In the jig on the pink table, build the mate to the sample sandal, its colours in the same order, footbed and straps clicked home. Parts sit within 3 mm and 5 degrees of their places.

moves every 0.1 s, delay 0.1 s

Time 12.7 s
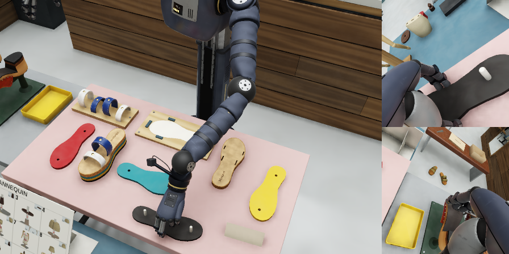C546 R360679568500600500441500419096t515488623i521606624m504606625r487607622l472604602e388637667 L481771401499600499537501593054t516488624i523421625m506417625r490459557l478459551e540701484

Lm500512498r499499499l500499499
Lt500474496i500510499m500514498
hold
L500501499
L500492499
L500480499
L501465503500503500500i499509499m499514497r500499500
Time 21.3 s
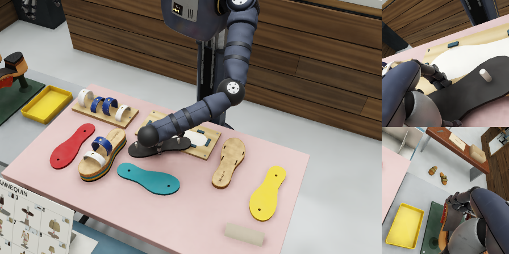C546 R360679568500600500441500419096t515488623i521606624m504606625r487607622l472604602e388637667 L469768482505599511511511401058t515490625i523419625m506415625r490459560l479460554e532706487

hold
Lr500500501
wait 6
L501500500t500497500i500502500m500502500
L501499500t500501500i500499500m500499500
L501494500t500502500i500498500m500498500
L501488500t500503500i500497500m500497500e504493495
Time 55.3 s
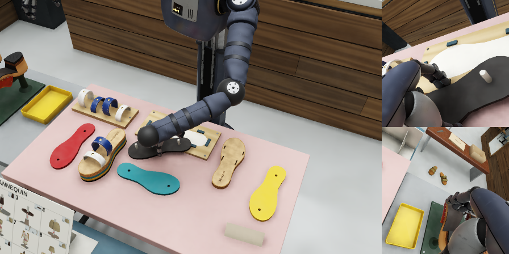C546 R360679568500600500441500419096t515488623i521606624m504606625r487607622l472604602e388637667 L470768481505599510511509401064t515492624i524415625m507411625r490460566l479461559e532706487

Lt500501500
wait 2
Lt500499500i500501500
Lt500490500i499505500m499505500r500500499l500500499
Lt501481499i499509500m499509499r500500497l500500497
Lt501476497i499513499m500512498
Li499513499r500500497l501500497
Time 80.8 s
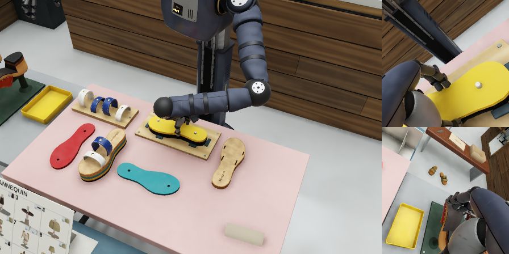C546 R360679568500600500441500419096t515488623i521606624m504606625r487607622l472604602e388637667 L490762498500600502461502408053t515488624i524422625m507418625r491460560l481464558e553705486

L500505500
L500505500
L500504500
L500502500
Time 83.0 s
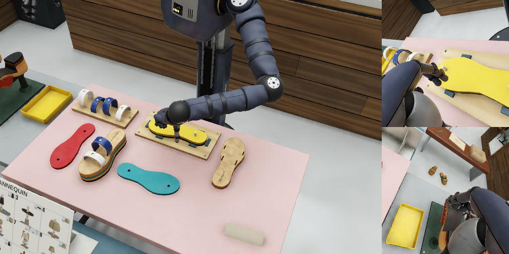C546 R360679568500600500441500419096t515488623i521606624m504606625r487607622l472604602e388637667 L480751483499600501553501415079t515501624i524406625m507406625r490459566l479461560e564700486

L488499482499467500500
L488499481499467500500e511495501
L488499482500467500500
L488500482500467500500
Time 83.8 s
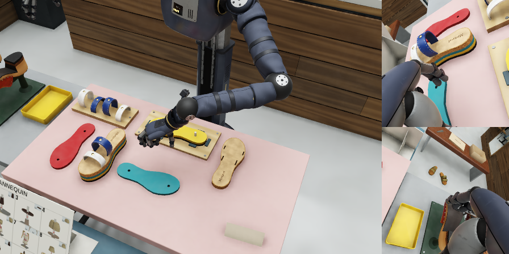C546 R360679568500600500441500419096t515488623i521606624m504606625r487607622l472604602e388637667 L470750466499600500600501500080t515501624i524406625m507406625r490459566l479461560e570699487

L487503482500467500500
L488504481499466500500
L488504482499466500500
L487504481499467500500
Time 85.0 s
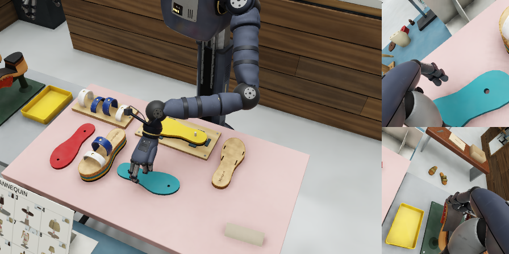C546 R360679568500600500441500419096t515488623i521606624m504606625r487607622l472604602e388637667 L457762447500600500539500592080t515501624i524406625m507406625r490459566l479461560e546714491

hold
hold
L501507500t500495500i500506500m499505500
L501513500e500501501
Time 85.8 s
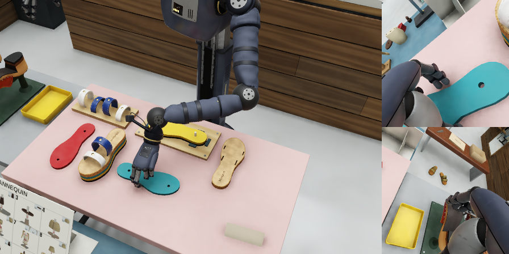C546 R360679568500600500441500419096t515488623i521606624m504606625r487607622l472604602e388637667 L458770447500600499539501592065t516494624i524415625m506413625r490459566l479461560e546715492

Lt500495500i500505500m500505500
Lt500496500i500505500m500505500
Lt500501500i500505500m500499500
L500500500t500496500i500501500m500501500
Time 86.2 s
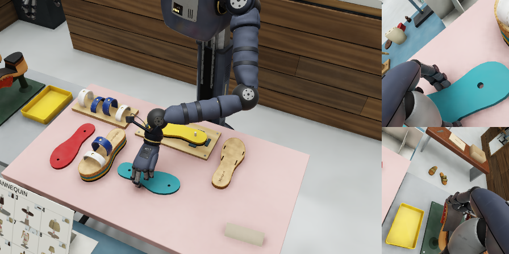C546 R360679568500600500441500419096t515488623i521606624m504606625r487607622l472604602e388637667 L458771447500600499539501592057t515491624i524421625m506417625r490459566l479461560e546716492

Lt501485499i500505500m500506499r500500498l500499498
Lt502474497i499509499m500512498r500500497l500500497
Lt502473495i499512498m500513497l501500497
Lt502473495i499514498m499515497r500500497l501500497
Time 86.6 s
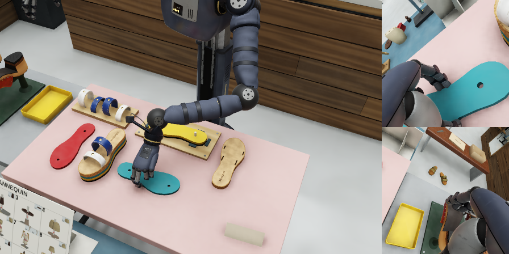C546 R360679568500600500441500419096t515488623i521606624m504606625r487607622l472604602e388637667 L458771447500600499539501592054t515488624i524421625m507418625r490459564l479461558e546716492

Li499515498r500500497
Lt501474495l500500498
Li499514498r500500497l500500498
hold
Lt501473495m500514497l502501502
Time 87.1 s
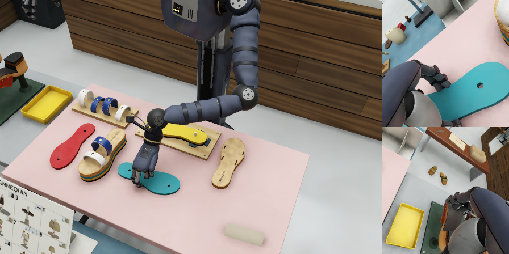C546 R360679568500600500441500419096t515488623i521606624m504606625r487607622l472604602e388637667 L458771447500600499539501592053t515488624i524422625m506418625r490459559l479461554e546716492

hold
hold
Ll501501502
hold
Lt502473495l501501502
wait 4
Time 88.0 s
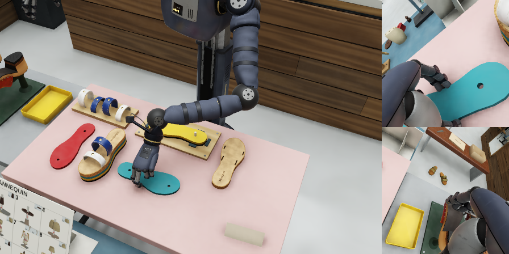C546 R360679568500600500441500419096t515488623i521606624m504606625r487607622l472604602e388637667 L458771447500600499539501592053t515488624i524422625m507418625r490459559l481463558e546716492

L500489500
L501477501500501500500
L502465503500506500500
L505460507500512500500
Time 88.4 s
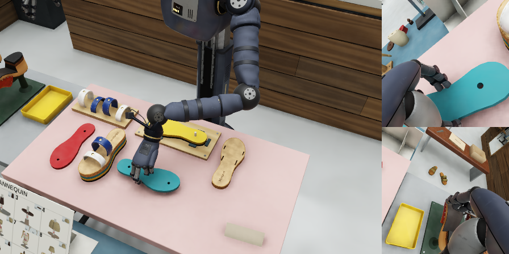C546 R360679568500600500441500419096t515488623i521606624m504606625r487607622l472604602e388637667 L458764447500600499541501591053t515488624i524422625m507418625r490459559l480463558e546714491

L509468512500522500500
L512481517501530500500e531481493
L513490519501533500500e532481495
L513493519500534500500
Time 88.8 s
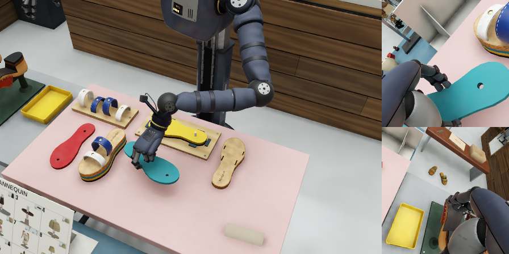C546 R360679568500600500441500419096t515488623i521606624m504606625r487607622l472604602e388637667 L462752453499600499570501571053t515488624i524422625m507418625r490459559l480463558e557707488

L513495520500534500500
L512496520501534500500
L512497519501534500500
L513497519500534500500
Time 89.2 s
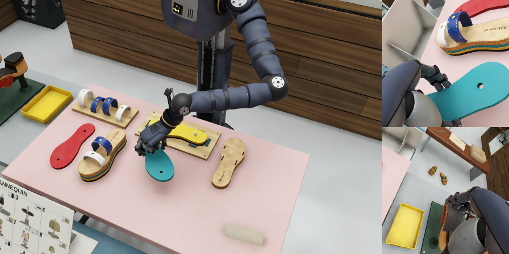C546 R360679568500600500441500419096t515488623i521606624m504606625r487607622l472604602e388637667 L467750461499600499596501528053t515488624i524422625m507418625r490459559l480463558e567701487

L513498519500534500500
L512498519501535500500
L513499519501535500500
L513499519501534500500
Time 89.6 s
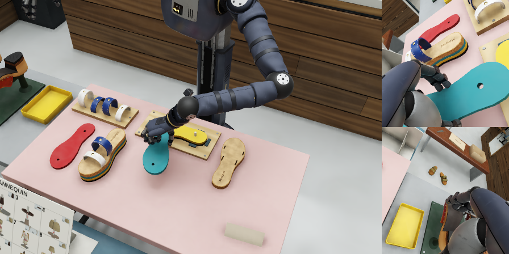C546 R360679568500600500441500419096t515488623i521606624m504606625r487607622l472604602e388637667 L472749470499600499597501477053t515488624i524422625m507418625r490459559l480463558e571697487

L513500519501534500500
L512500519500534500500
L512501520500534500500
L512502520501534500500
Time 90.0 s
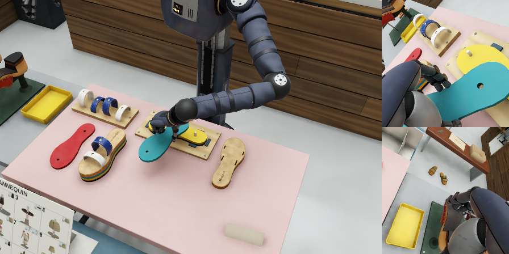C546 R360679568500600500441500419096t515488623i521606624m504606625r487607622l472604602e388637667 L478749478498600499574501432053t515488624i524422625m507418625r490459559l480463558e568698486

L513502519501534500500
L513502519500534500500e486500496
L512502519500534499500e486499496
L512503520500534499500e485500496
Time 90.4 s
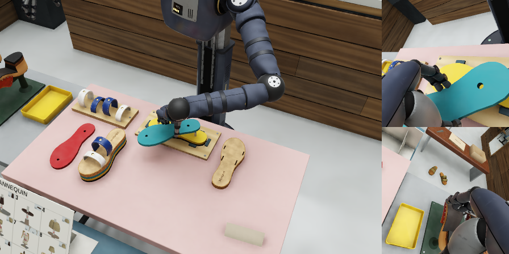C546 R360679568500600500441500419096t515488623i521606624m504606625r487607622l472604602e388637667 L483749487497600500531501405053t515488624i524422625m507418625r490459559l480463558e564699485

L512504519500534500500
L512505519500533500500
L511507517500529499500
L509508514501524499500
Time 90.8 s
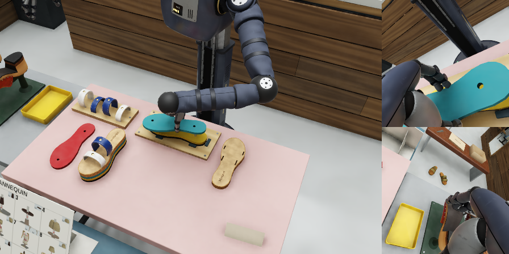C546 R360679568500600500441500419096t515488623i521606624m504606625r487607622l472604602e388637667 L488751495498600501481501402053t515488624i524422625m507418625r490459559l480463558e558699484

L506511509500516500500
L503512505500507500500
L501508501500502499500
L500503500
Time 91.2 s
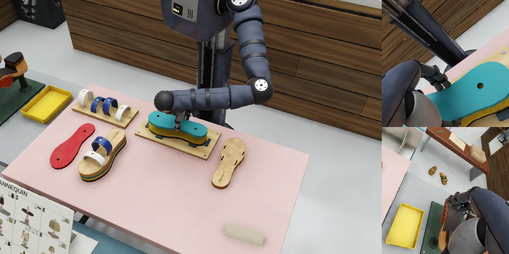C546 R360679568500600500441500419096t515488623i521606624m504606625r487607622l472604602e388637667 L490756499499600502462501407053t515488624i524422625m507418625r490459559l480463558e555701484

L500501500500500500500
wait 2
L500500500
L499502500500500499500
L499504500
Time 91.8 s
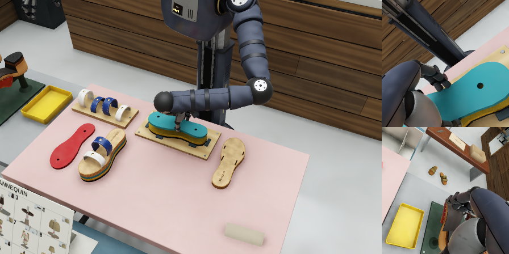C546 R360679568500600500441500419096t515488623i521606624m504606625r487607622l472604602e388637667 L490756499499600502462501408053t515488624i524422625m507418625r490459559l480463558e554702484

L499505500
L500505501
L501505501
L500505500
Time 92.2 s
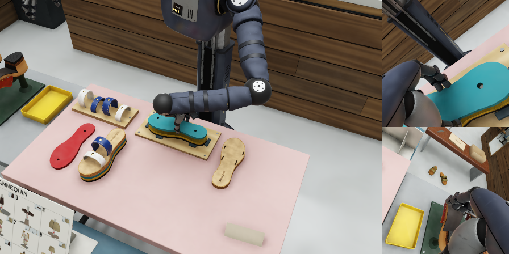C546 R360679568500600500441500419096t515488623i521606624m504606625r487607622l472604602e388637667 L490758499500600502462502408053t515488624i524422625m507418625r490459559l480463558e554703485

L500506500
L500506500
L500505500
L500505500
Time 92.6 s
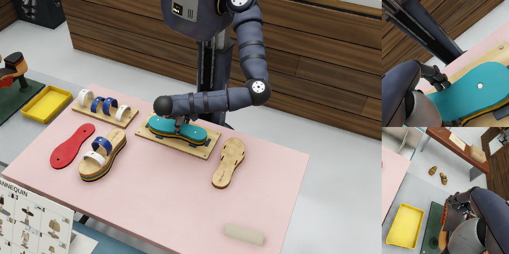C546 R360679568500600500441500419096t515488623i521606624m504606625r487607622l472604602e388637667 L490761499500600502462502408053t515488624i524422625m507418625r490459559l480463558e553704485

hold
L501502500
hold
L500500500
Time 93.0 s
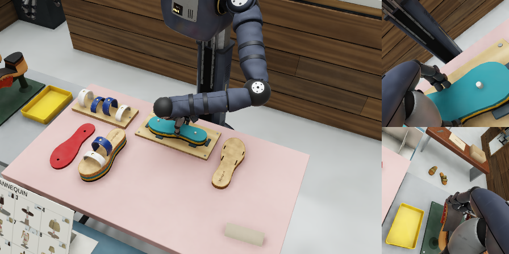C546 R360679568500600500441500419096t515488623i521606624m504606625r487607622l472604602e388637667 L490763499500600502462502408053t515488624i524422625m507418625r490459559l480463558e553704486

Lt502476496i499512498m499513497l500501502
L500500500t501489499i500505499m500506499l500501501
Lt500501500i500499500m500499500l500500499
Lt500502500i500498500m500498500l500499499
L500499500t500502500i500497500m500497500
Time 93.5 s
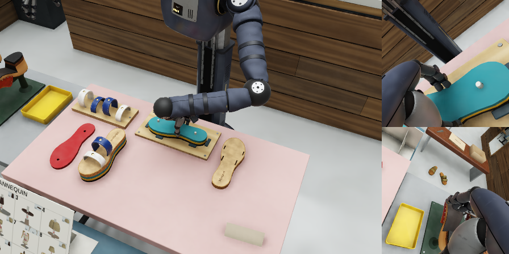C546 R360679568500600500441500419096t515488623i521606624m504606625r487607622l472604602e388637667 L490763499500600502462502408056t515490624i524421625m507417625r490459559l480464558e553704486

L501493499500499500500t500503500i500496500m500496500
L503484498500497500500t500508500i500490500m500491500r500500502l500499501
L510480491500489500500t500510500i500487500m500490500
L520481482500479500500t500507500m500494500r500499504
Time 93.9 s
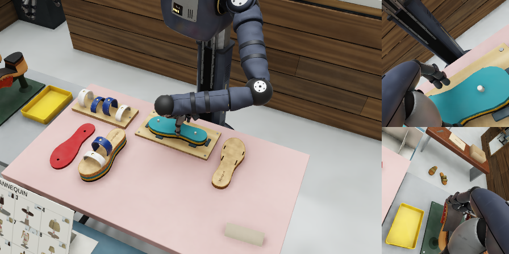C546 R360679568500600500441500419096t515488623i521606624m504606625r487607622l472604602e388637667 L491758498500600502465502406070t515496624i524413626m507410625r490459560l479463558e554703485

L528485476500472500500r500500504l500499500e544480502
L530489474500469500500r499500503l500499500e546480506
L530491473500469500500r499500502l500499501
L530493474500469500500r500500502
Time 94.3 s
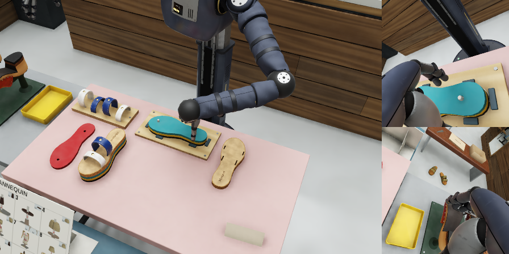C546 R361679568500600500441500419096t515488623i521606624m504606625r487607622l472604602e388637667 L503752488499600502507502400080t515501624i524406625m507406625r490459564l479462559e571696486

L530495473500468500500
L530497473500468500500
L530499473500469500500r500501501
L530501473500469500500
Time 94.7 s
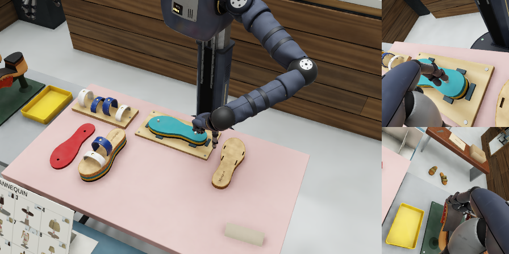C546 R360679568500600500441500419096t515488623i521606624m504606625r487607622l472604602e388637667 L516750476499600501553502415080t515501624i524406625m507406625r490459565l479461560e589688493

L530505473500469500500
L530509474500469500500
L526515478500473500500
L520521482500479500500
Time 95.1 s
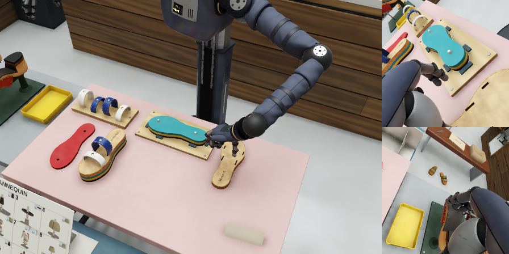C546 R360679568500600500441500419096t515488623i521606624m504606625r487607622l472604602e388637667 L529753465499600501585502448080t515501624i524406625m507406625r490460566l479461560e600680499

L512522489499487500500
L505519495
L501512500500499500500
hold
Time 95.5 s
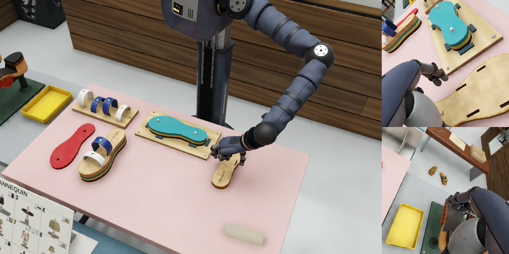C546 R360679568500600500441500419096t515488623i521606624m504606625r487607622l472604602e388637667 L534762461498600501593502462080t515501624i524406625m507406625r490460566l479461560e602679501

hold
hold
hold
L500507500t500495500i500505500m500505500
L500514500
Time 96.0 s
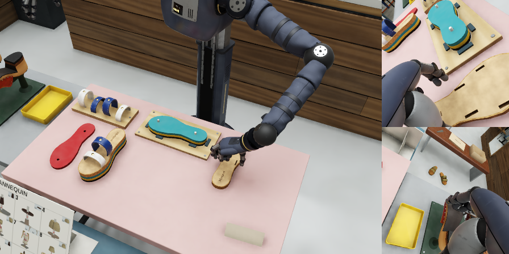C546 R360679568500600500441500419096t515488623i521606624m504606625r487607622l472604602e388637667 L534762461498600501593502463080t515501624i524406625m507406625r490460566l479461560e602680501

L500516500500501499500t500495500i500505500m500505500
L500515500t500495500i500505500m500505500
L500511500t500495500i500505500m500505500
L500506500t500495500i500505500m500505500
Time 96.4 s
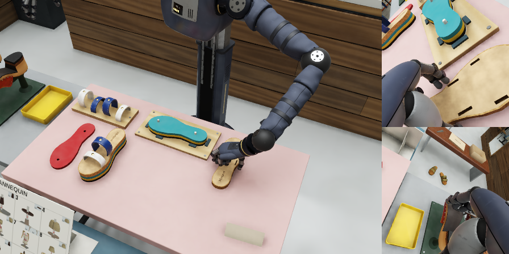C546 R360679568500600500441500419096t515488623i521606624m504606625r487607622l472604602e388637667 L534769461499600501592501462066t515494624i524413625m507413625r490460566l479461560e600684500

L500502500t500496500i500505500m500505500
L500501500t500496500i499500500m500505500
Lt500496500i500498500m500505500
Lt500501500m500505500
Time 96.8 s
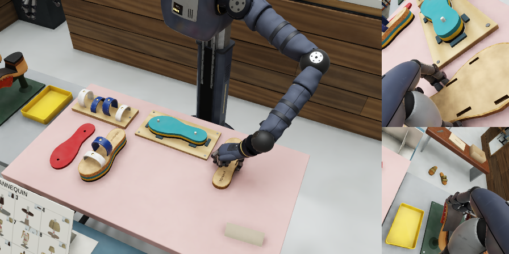C546 R360679568500600500441500419096t515488623i521606624m504606625r487607622l472604602e388637667 L534770461499600501592501462058t515490624i524416625m506420625r490460566l479461560e599685500

Lt500499500i500501500m500501500
Lt501480498i499511500m500509498r500499498l500499499
Lt503460491i498520498m499517495r500500497l501500497
Lt505448482i498526495m499525491r500500497l501500497
Lr500500497l501500497
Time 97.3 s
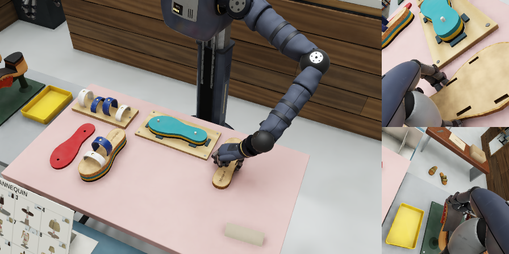C546 R360679568500600500441500419096t515488623i521606624m504606625r487607622l472604602e388637667 L534770461499600501592501462053t515487624i523417626m507421625r490460564l479461558e599685500

Lt505449480i499529494m499528490r500500497l501500497
Lr500500497
Li498529494r500500497l500500498
Ll502503504
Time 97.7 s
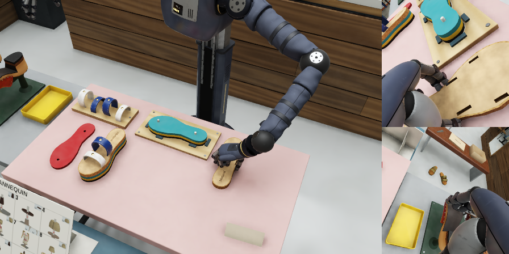C546 R360679568500600500441500419096t515488623i521606624m504606625r487607622l472604602e388637667 L534770461499600501592501462052t515486625i524417625m507422625r490460561l480461555e599685500

hold
hold
Lm499527490l502501503
hold
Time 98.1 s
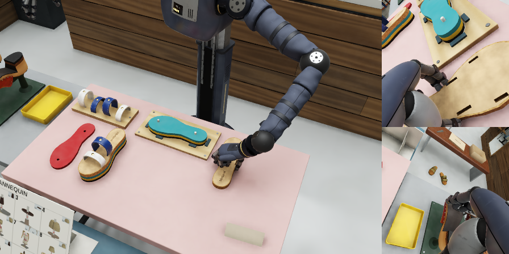C546 R360679568500600500441500419096t515488623i521606624m504606625r487607622l472604602e388637667 L534770461499600501592501462051t515486625i523417625m507422625r491460559l481465559e599685500

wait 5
L500489500
L499476501500499500500
L495460505500494500500
L489452511500488500500
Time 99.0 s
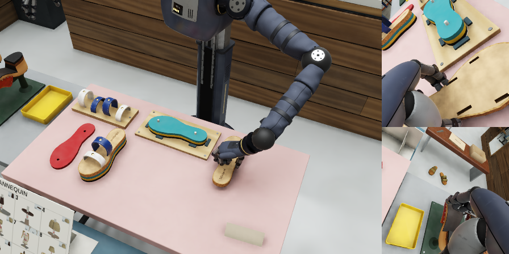C546 R360679568500600500441500419096t515488623i521606624m504606625r487607622l472604602e388637667 L533765461499600500593501462051t515486625i523418625m507422625r491460559l481465560e601682501

L480459518500479500500
L474472524500473500500
L474484524501473500500
L477491520501476500500
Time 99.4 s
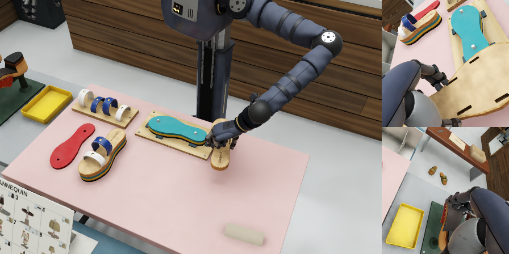C546 R360679568500600500441500419096t515488623i521606624m504606625r487607622l472604602e388637667 L526749468500600500600500490051t515486625i523418625m507422625r491460559l481465560e607669505

L479495518501478501500
L480497518501479501500
L481499518500479500500
L480499518500479500500
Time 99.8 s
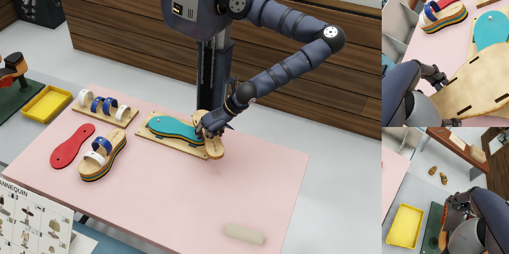C546 R360679568500600500441500419096t515488623i521606624m504606625r487607622l472604602e388637667 L516746476500600501597500524051t515486625i523418625m507422625r491460559l481465560e608667507

L478500519500478500500
L477502520500475500500
L474504522500473501500e479537485
L471506524500470501500
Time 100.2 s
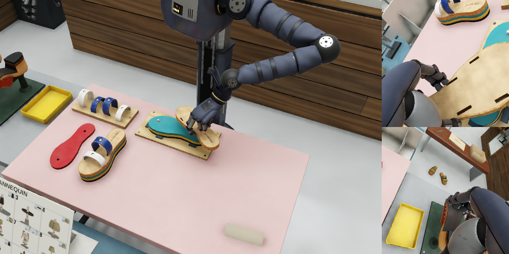C546 R360679568500600500441500419096t515488623i521606624m504606625r487607622l472604602e388637667 L507746485500600501584500554051t515486625i523418625m507422625r491460559l481465560e605675503

L469508525500468501500
L473513524500470500500
L478515520500476500500
L487516513500486499500
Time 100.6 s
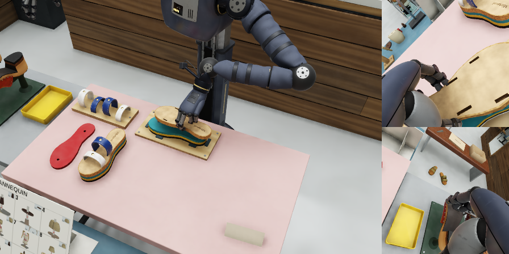C546 R360679568500600500441500419096t515488623i521606624m504606625r487607622l472604602e388637667 L494750495498600500552501585051t515486625i523418625m507422625r491460559l481465560e588700497

L495515506500494499500
L499509502
hold
L500501500
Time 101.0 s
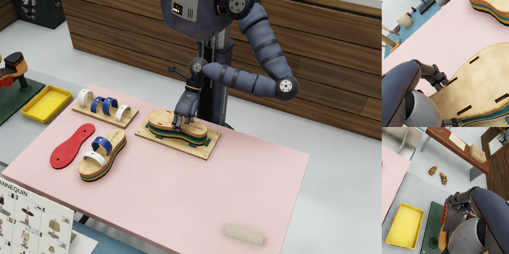C546 R360679568500600500441500419096t515488623i521606624m504606625r487607622l472604602e388637667 L491756498498600500540501592051t515486625i523418625m507422625r491460559l481465560e580710499

hold
hold
L500500500
L500502500500500501500
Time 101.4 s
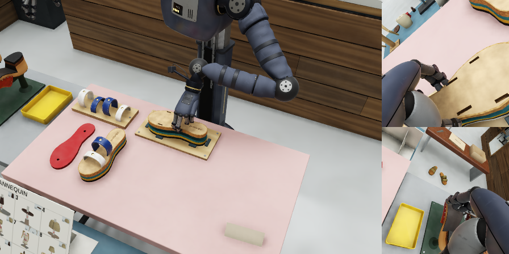C546 R360679568500600500441500419096t515488623i521606624m504606625r487607622l472604602e388637667 L490756498498600500540501592051t515486625i523418625m507422625r491460559l481465560e580710499

L500504500
L500505500
L500505500
L500505501
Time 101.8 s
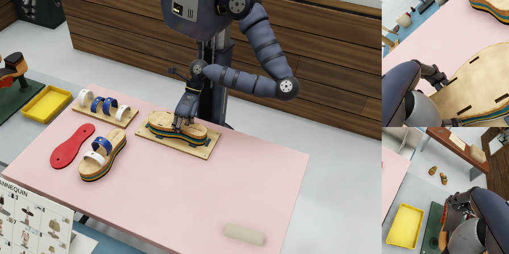C546 R360679568500600500441500419096t515488623i521606624m504606625r487607622l472604602e388637667 L490758498497600500540501592051t515486625i523418625m507422625r491460559l481465560e580711499

L500506501
L500505500
hold
hold
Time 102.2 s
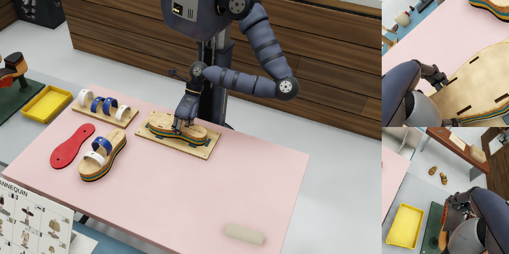C546 R360679568500600500441500419096t515488623i521606624m504606625r487607622l472604602e388637667 L490760498497600500540501591051t515486624i523418625m507422625r491460559l481465560e580711500

L500503500
L500506500
L501508500
L501509500
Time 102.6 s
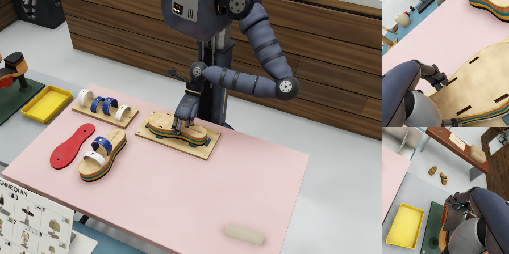C546 R360679568500600500441500419096t515488623i521606624m504606625r487607622l472604602e388637667 L490760498497600500540501592051t515486624i523418625m507422625r491460559l481465560e580711500

L501510500
L501511500
L501510500
hold
